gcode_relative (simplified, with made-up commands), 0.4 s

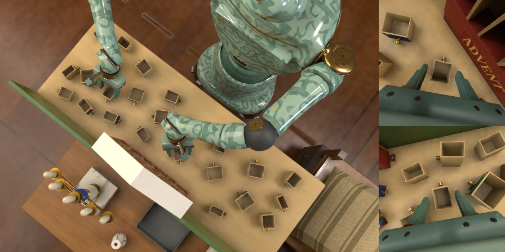R 554 -326 56, 42 3 -91, 6 -100 0, 58. L 574 35 53, 30 29 -91, 69 -73 -1, 64. Base. Camera 569 84 1335, -8 -6 -100, -62 79 0

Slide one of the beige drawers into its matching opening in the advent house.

T1 G91 G1 X4.1 Y0.1 Z-24.2
T2 G91 G1 X2.4 Y3.0 Z-27.0
